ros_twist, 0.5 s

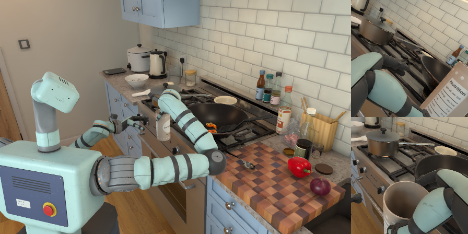R 520 -220 195, 19 56 -80, 95 -32 0, 56, tips 12 5 104, 17 73 106, 3 74 105. L 510 -134 152, 21 -96 -20, -98 -21 -1, 81, tips 13 10 103, 18 -89 104, 3 -89 105. Camera -519 -593 721, 86 26 -44, 27 -96 -3

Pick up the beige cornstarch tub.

right_twist: {linear: {x: 0.008, y: 0.028, z: 0.000}, angular: {x: 0.00, y: 0.00, z: 0.08}}
right_gripper: {position: 0.041}
right_thumb: {thumb_x: 0.000, thumb_y: 0.000, thumb_z: 0.000}
right_index: {index_x: 0.000, index_y: 0.000, index_z: 0.000}
right_middle: {middle_x: 0.000, middle_y: 0.000, middle_z: 0.000}
left_twist: {linear: {x: 0.003, y: -0.008, z: -0.008}, angular: {x: 0.00, y: 0.01, z: 0.01}}
left_gripper: {position: 0.081}
left_thumb: {thumb_x: 0.000, thumb_y: 0.000, thumb_z: 0.000}
left_index: {index_x: 0.000, index_y: 0.000, index_z: 0.000}
left_middle: {middle_x: 0.000, middle_y: 0.000, middle_z: 0.000}
